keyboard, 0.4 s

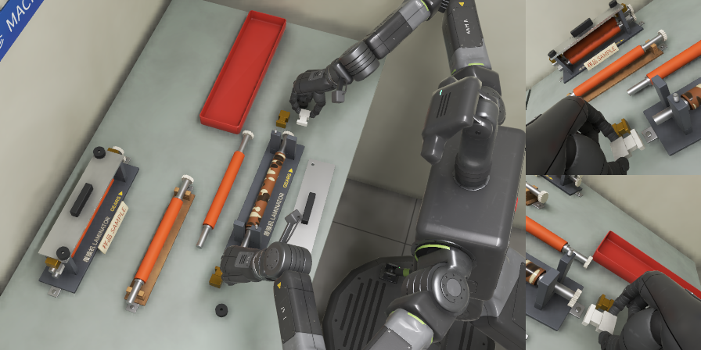R 121 1377 1026, -3 99 -10, -94 0 33, 11, tips 15 29 124, 15 65 125, 6 45 63, -10 41 57, -22 41 51. L -28 1377 596, 4 99 10, 95 0 -32, 12, tips 15 -27 124, 15 -63 125, 7 -45 62, -10 -42 56, -22 -42 51. Base. Camera 1456, 1 85 52, 100 -1 0

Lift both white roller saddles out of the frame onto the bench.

R> d11 f53 w14 x11 ring 0 1 -1 little 0 1 -1 L> d1 f53 s18 x12
